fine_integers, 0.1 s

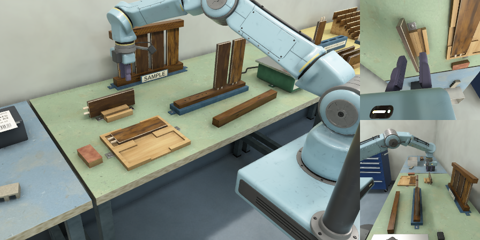R 691 241 139, -5 3 -100, -100 -1 5, 26. Base. Camera -206 688 592, 67 -51 -53, -59 -81 2
69052,24059,13860,22181,-21978,-913,2625,0,0,0

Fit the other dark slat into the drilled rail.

70491,26278,11325,23018,-22893,-2545,2625,-1,-10,-1
